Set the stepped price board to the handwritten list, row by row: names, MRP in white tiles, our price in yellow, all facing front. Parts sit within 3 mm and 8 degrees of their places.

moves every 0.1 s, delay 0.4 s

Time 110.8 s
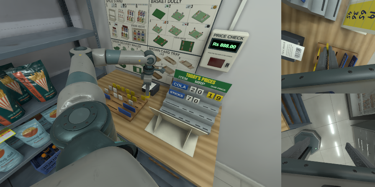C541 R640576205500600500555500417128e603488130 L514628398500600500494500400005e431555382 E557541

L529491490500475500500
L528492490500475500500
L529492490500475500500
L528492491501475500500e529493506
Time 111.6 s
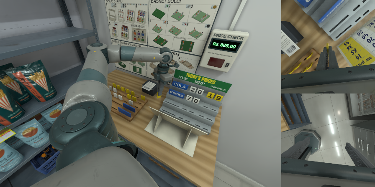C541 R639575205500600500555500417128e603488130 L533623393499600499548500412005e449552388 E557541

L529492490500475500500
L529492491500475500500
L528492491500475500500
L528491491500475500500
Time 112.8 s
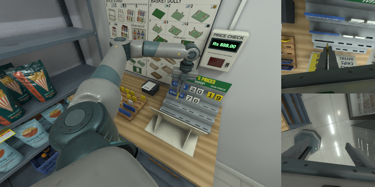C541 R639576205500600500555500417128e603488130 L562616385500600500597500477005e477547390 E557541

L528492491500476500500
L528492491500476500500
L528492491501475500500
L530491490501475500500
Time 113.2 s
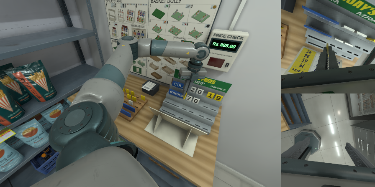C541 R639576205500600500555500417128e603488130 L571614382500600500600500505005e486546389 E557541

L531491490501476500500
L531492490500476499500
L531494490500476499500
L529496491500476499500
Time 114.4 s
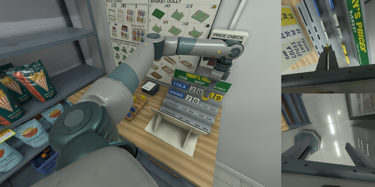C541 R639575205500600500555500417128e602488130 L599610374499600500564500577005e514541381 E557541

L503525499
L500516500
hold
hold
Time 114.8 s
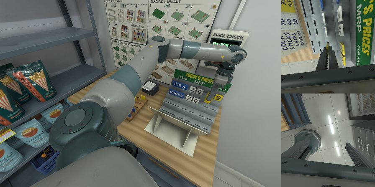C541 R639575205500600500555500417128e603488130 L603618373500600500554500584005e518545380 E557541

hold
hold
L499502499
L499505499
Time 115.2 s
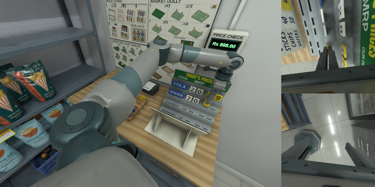C541 R639575205500600500555500417128e603488130 L603622373500600500554500584005e518548380 E557541

L499509499
L499511499
L499511500
L499509500500500500513
hold
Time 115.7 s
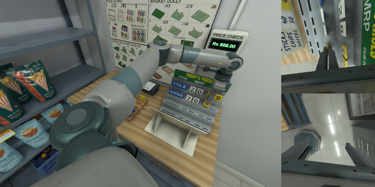C541 R639575205500600500555500417128e602488130 L604624373500600500554500584005e518548380 E557541

hold
hold
L499498500
L499492500
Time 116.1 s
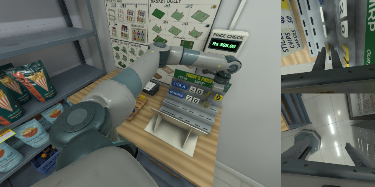C541 R639575205500600500555500417128e602488130 L604627373500600500554500584018e519550380 E557541

L496483501
L484475507
L469472514
L453476523
L442484528500499500503
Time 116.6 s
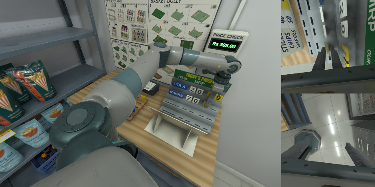C541 R639575205500600500555500417128e602488130 L604625373500600500554500584018e518549380 E557541

L436492532
L434497532e440498516
L434499532499500501500
L434500532
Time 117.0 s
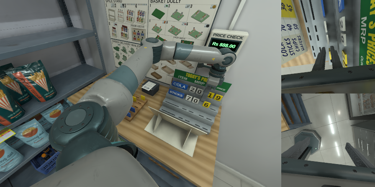C541 R639575205499600500555500417128e602488130 L591618379500600500554499584018e506546385 E557541

L434500532
L434501532
L434502531
L434504531500500500503
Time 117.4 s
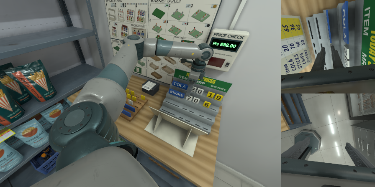C541 R639575205500600500555500417128e603488130 L570617389500600500553500585021e485545389 E557541

L434506531
L434508530e445507494
L434510530e446506491
L434511530
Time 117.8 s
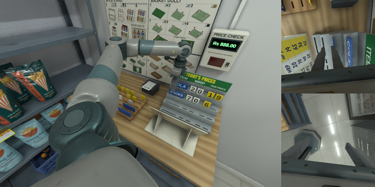C541 R639575205500600500555500417128e603488130 L549617400500600500553500585021e464547390 E557541

L434514530
L435514529
L435516529
L436516529500500501503
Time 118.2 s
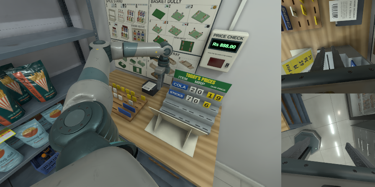C541 R639576205500600500555500417128e603489130 L528622409500600499553500585024e446551387 E557541

L436517529
L436517529
L436517528501500500500
L435517528
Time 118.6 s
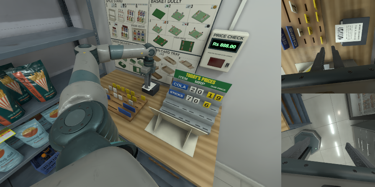C541 R639575205500600500555500417128e603488130 L507627419500600499553500585027e431554382 E557541

L435517528
L436517528
L440518527
L447518524
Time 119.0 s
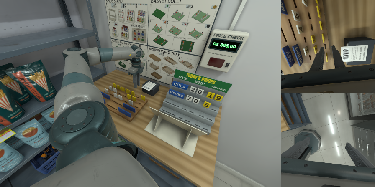C541 R640576205500600500555500417128e604488130 L486633429500600499553501585027e420556377 E557541

L460517517
L474514510
L486509504
hold
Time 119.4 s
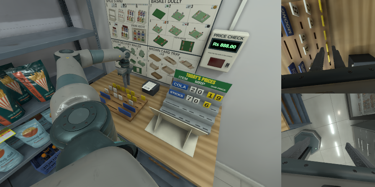C541 R640575205500600500555500417128e604488130 L467639438500600499553501585027e414557373 E557541

hold
hold
hold
hold
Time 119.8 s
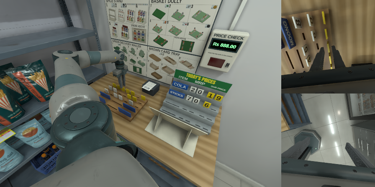C541 R640575205500600500555500417128e604488130 L460643440500600499553500585027e413557372 E557541

L500498499
L501498499
hold
L501498498
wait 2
L500498499
hold
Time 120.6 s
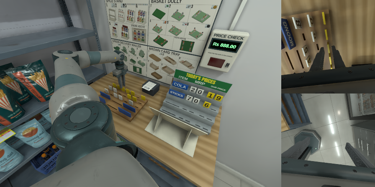C541 R640575205500600500555500417128e604488130 L460643440500600500553500585027e413557372 E557541

L500499499
L500506499
L500514499
L500519499
L500519499
L500514499
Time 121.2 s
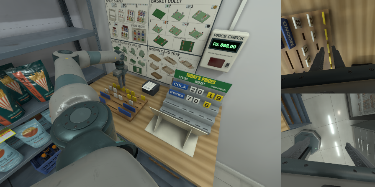C541 R640575205500600500555500417128e604488130 L460644440500600500553500585027e413557372 E557541

hold
hold
L499499499500500500473
hold
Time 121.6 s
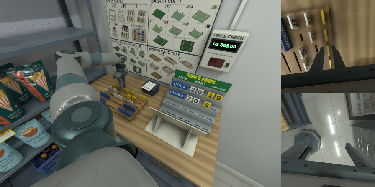C541 R640575205500600500555500417128e604488130 L460650440500600499553501585027e415557373 E557541

hold
hold
L500497498
L500490498
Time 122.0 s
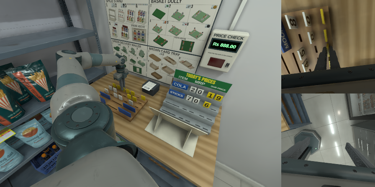C541 R640575205500600500555500417128e604488130 L460651441500600500553500585005e415557374 E557541

L500480498
L503463497e494500496
L507451495500501500500e494500496
L513450493500504500500e497500498
L517457490500509500500
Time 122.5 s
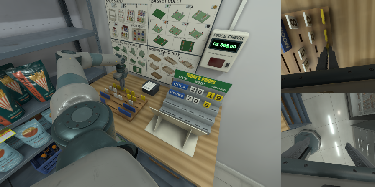C541 R640575205500600500555500417128e604488130 L460648440500600500553500585005e414557373 E557541

L523467487500515500500
L528474485500520500500
L533479483500523500500
L537483480500524500500
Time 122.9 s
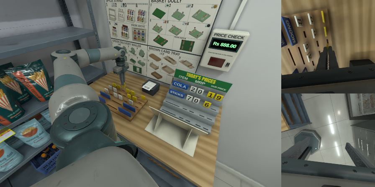C541 R640575205500600500555500417128e604488130 L464633439500600500557500583005e412556372 E557541

L540486478500525500500
L542488477499525500500
L543490477499525500500
L543491477499525500500
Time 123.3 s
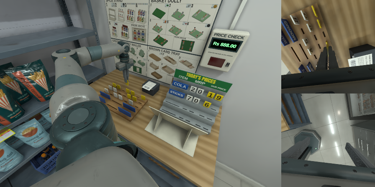C541 R640575205500600500555500417128e604488130 L474626434500600500574500567005e414555373 E557541

L542492477500525500500e521495511
L542492477500525499500e522494511
Re502497501 L542491478500525499500e524493511
L542491478500525499500e526495511
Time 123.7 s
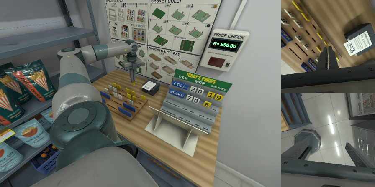C541 R640575205500600500555500417128e603488130 L488623428499600500590501543005e420555377 E557541

L542491478500525500500e528495511
L542491478500525500500e530495512
L542492477500525500500e531492511
L541491478500525500500e531493511
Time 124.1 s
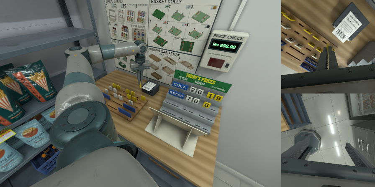C541 R640576205500600500555500417128e604489130 L502622421500600500599500516005e427554380 E557541

L541491478500525499500
L542491478499525499500
L542492477499525499500
L542492477500525500500
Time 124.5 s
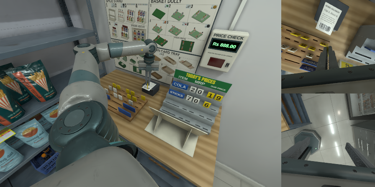C541 R639575205500600500555500417128e603488130 L515619414500600500599501488005e436552384 E557541

L542492478500525500500
L542492478500525500500
L541492478500525499500
L541491478500525499500e539491504
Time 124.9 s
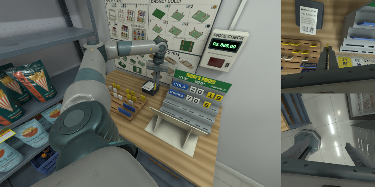C541 R639575205500600500555500417128e603488130 L529616407500600500592500460005e447550387 E557541

L541491478500525499500
L542491478500525500500
L542491478500525500500
L542492478500525500500
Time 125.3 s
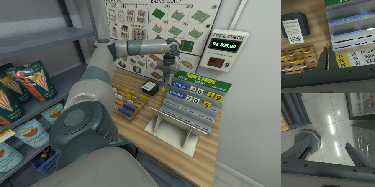C541 R639575205500600500555500417128e603488130 L543614401500600500577500436005e458548389 E557541

L542492477500525499500
L542492478500525499500
L541491478500525499500
L541491478500525499500
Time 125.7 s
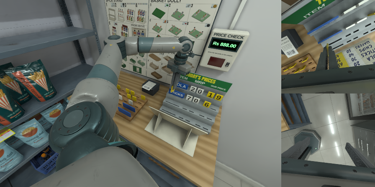C541 R639575205500600500555500417128e603488130 L557611394499600500556500417005e472545390 E557541

L541491478500525499500
L542492478500525500500
L541492478501525500500
L541492478501525500500
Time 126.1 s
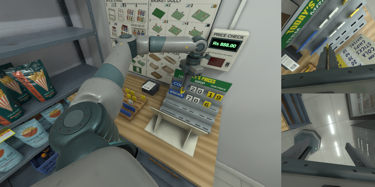C541 R639575205500600500555500417128e603488130 L571608387500600499530500405005e485543389 E557541

L542492478500525499500e545494486
L542492478500524499500
L542494478500524499500
L541497478500525499500
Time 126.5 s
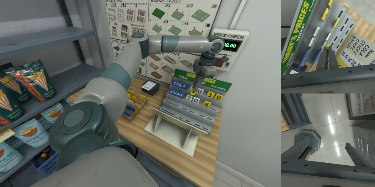C541 R639575205500600500555500417128e602488130 L584606381499600500502500400005e499542386 E557541

L538501480500525499500
L534505482500524499500
L529510485500521499500
L524517487501518499500
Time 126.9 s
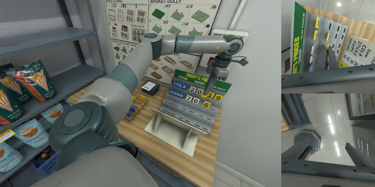C541 R639576205500600500555500417128e603488130 L598605374500600500475499403005e513541381 E557541

L518529490501512500500
L513539493
L508538496
L503530498
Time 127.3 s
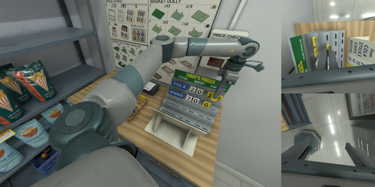C541 R639576205500600500555500417128e602488130 L609608369500600499452500413005e524543376 E557541

L500517499
hold
hold
hold
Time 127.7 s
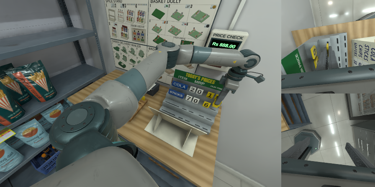C541 R639576205500600500555500417128e602488130 L613620367499600500447500415005e528549374 E557541

hold
hold
hold
L498500501
L497500501
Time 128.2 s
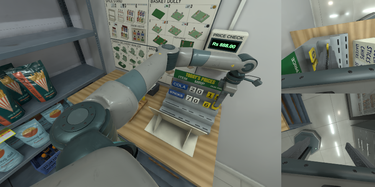C541 R639576205500600500555500417128e602488130 L613622367500600500447500415005e528551375 E557541

hold
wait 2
L498502500
L498504500
L498508500
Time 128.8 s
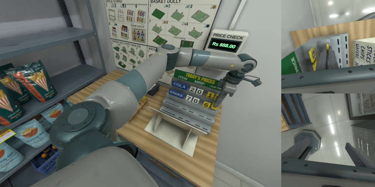C541 R639576205500600500555500417128e602488130 L613622367500600500447500415005e528551375 E557541

L499511500
L499511500
L499509500500500500513
L498505500
